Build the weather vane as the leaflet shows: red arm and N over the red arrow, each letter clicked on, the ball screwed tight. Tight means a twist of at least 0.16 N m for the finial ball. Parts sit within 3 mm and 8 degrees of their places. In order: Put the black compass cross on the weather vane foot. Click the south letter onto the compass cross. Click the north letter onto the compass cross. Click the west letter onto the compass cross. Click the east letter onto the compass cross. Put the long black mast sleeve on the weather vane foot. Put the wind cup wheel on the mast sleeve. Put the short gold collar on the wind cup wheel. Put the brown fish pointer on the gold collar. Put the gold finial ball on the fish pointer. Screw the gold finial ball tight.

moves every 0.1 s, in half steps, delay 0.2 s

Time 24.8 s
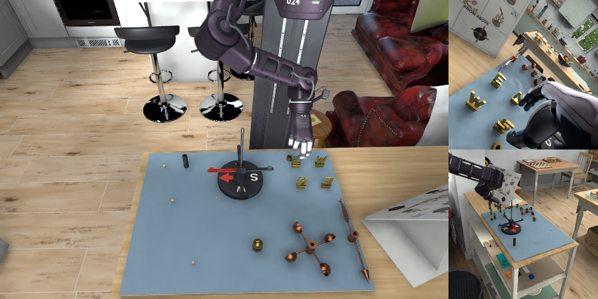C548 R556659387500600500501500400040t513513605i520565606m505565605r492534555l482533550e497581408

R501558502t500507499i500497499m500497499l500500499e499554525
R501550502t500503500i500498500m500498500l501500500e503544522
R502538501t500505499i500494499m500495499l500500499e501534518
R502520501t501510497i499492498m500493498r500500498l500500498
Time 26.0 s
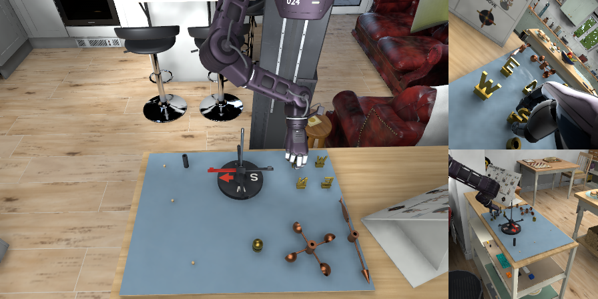C548 R556673387500600500501500400012t512527604i520552605m505552605r492534555l482533550e497593413

Rt500505500i500494500m500496501
Ri500494500m500496500
Rt500504500i500494500m500495500
Rt500501499i500497499m500498499
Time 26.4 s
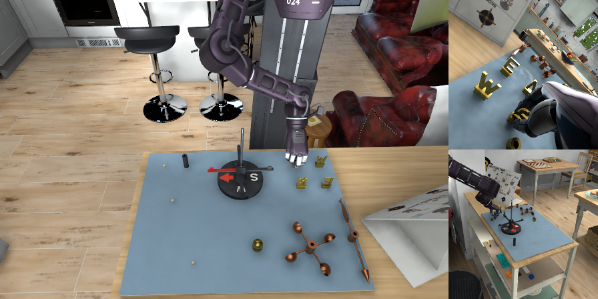C548 R556672387500600500501500400003t512531605i520546606m506547606r492534555l482533550e497593413

Rt501508497i499496498m499496498r500500499
Rt502514494i498493496m499493496r500500497l500500498
Rt503519492i498493496m499491495l501500498
hold
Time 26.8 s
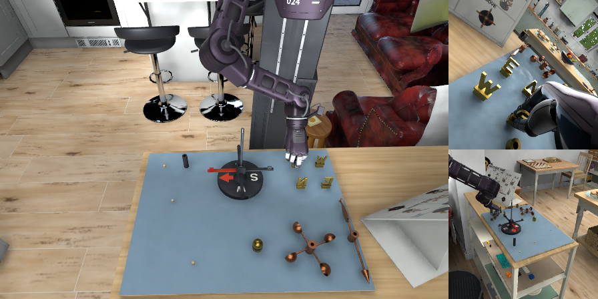C548 R556672387500600500501500400001t512532604i520544606m505547606r492534554l482533550e497593413

R501492504t502517493i498491496m499490495r500500498l501500498
R501478504t502516494i498490496r500500498
R492462500r500500498l500500498
R477450492
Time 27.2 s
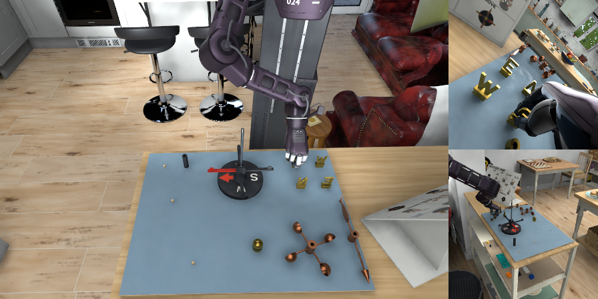C548 R556671387500600500501500400000t512534604i520545606m504547606r492534552l483533547e497593413

R456438480r500500498l500500498
R438428468500502500500e439434498
R428432463e434428503
R429446459i497489496r500501498l500501498e440438510
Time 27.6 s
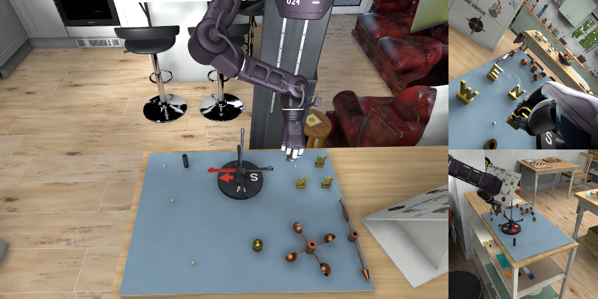C548 R548659383500600500501500400000t512534604i520545606m504547606r492534550l482533545e487583412

R438468460e454458514
R451486462e468472512
R472498475
R488502489
